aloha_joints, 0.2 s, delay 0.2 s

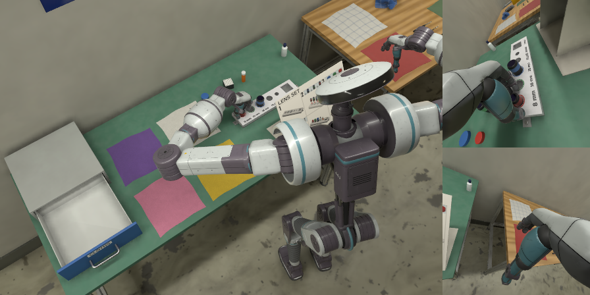R joints 70 107 -49 131 71 -53 47, 518 -502 282, 0 0 -100, 99 -15 0, 119, tips 21 -14 152, 30 130 154, 6 130 155. L joints 73 66 -68 117 72 -47 -6, 602 215 51, 0 1 -100, -58 82 0, 51, tips 21 -22 153, 30 -94 154, 6 -94 154. Torso joints 471. Base. Camera -620 606 1742, 52 -11 -85, -28 -96 -5
[1.280, 1.144, -1.188, 2.049, 1.259, -0.818, -0.111, 0.43, 0.021, -0.022, 0.153, 0.030, -0.094, 0.154, 0.006, -0.094, 0.154, 1.221, 1.867, -0.862, 2.284, 1.240, -0.920, 0.819, 1.00, 0.021, -0.014, 0.152, 0.030, 0.130, 0.154, 0.006, 0.130, 0.155, 0.471, 0.000, 0.000, 0.000]

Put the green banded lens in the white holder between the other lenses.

[1.285, 1.145, -1.186, 2.052, 1.267, -0.824, -0.117, 0.49, 0.021, -0.019, 0.153, 0.029, -0.097, 0.154, 0.006, -0.097, 0.154, 1.221, 1.867, -0.862, 2.284, 1.240, -0.920, 0.819, 1.00, 0.021, -0.014, 0.152, 0.030, 0.130, 0.154, 0.006, 0.130, 0.155, 0.471, 0.000, 0.000, 0.000]
